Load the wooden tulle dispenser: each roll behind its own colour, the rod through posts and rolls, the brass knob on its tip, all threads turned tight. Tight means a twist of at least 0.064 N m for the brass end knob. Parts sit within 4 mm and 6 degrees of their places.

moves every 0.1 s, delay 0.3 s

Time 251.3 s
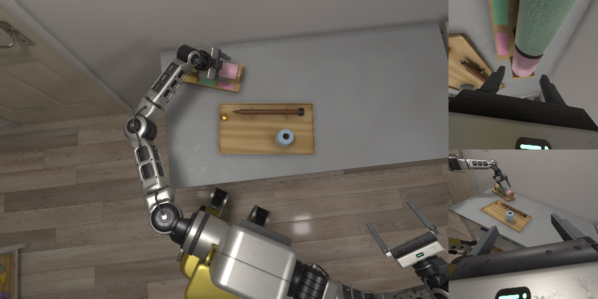C580 R613690239457530585576461552110e619737161 L502744370559580515517469594056e431708302

L549512461489495501500
L550514464493493501500
L550517469496492501500
L547520475499491501500
L539521483500493500500
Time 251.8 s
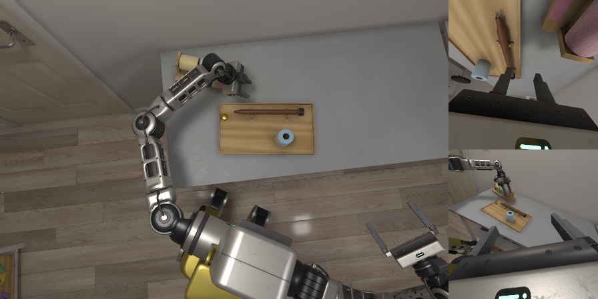C580 R613691239457530585576461552110e619737161 L528747347557582495512498599046e441710305

L528520490500495499500
L516515496
L508509499
L503504500
hold
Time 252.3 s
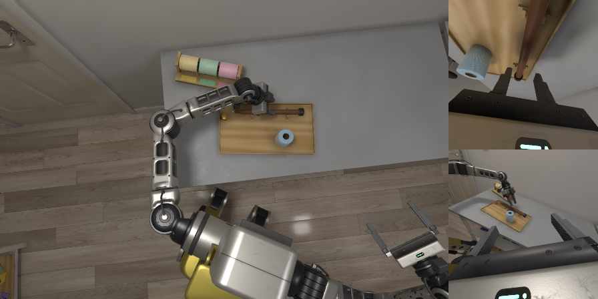C580 R613691239457530585576461552110e619737161 L549758337557582500500500600046e452714306

hold
L506509500
L513519500
L516524500
L516523501
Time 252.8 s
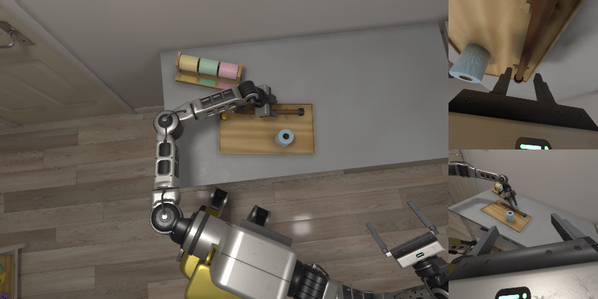C580 R613690239457530585576461552110e619737161 L550760337558582500500500600046e454715306

L512517500
L507510500
L503504500
hold
hold
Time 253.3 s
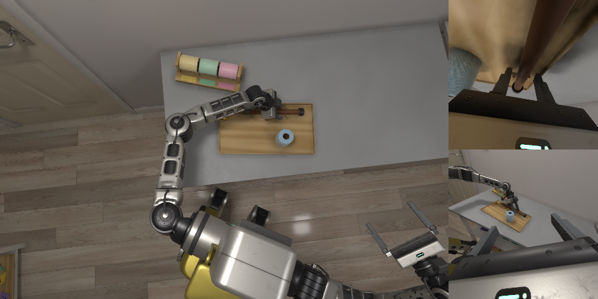C580 R613691239457530585576461552110e619737161 L558771337557582500500500600046e462720305

L499500500500500500460
L499500500500500500460
L500500500500500500468
hold
hold
